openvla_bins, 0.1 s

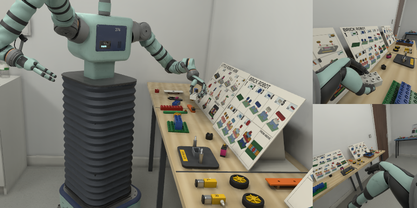R -384 -107 995, 69 44 58, 51 27 -81, 81, tips 13 -10 103, 18 89 104, 3 90 105. L 196 -46 1366, -34 86 -39, -90 -18 40, 27, tips 13 -17 105, 18 -56 106, 3 -57 105. Base. Camera 464, 7 -96 -28

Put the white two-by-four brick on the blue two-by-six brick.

128 128 128 128 128 128 255 128 128 128 128 128 128 128 128 128 118 128 115 129 115 124 40 128 128 128 128 128 128 128 128 128 128 128 128
